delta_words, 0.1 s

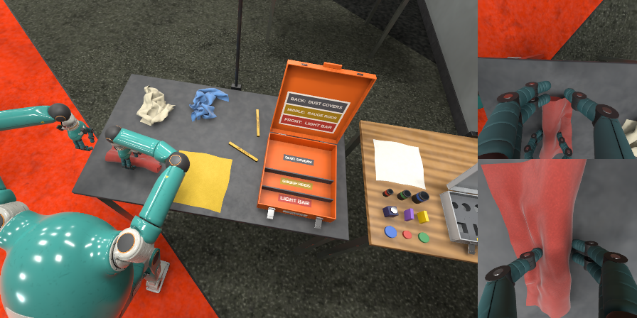R -468 1103 552, 0 100 -1, -15 -1 -99, 45, tips 0 -31 145, 12 30 147, -12 31 147. L -659 1032 602, 1 100 0, 18 0 98, 20, tips 0 19 146, 12 -18 146, -12 -18 147. Base. Camera 1124, 4 89 46, 100 -5 0

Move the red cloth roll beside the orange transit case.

R down 1 close 1t500501500i500500500m500500501 L close 1t500501500i500500500m500500500 B500500500
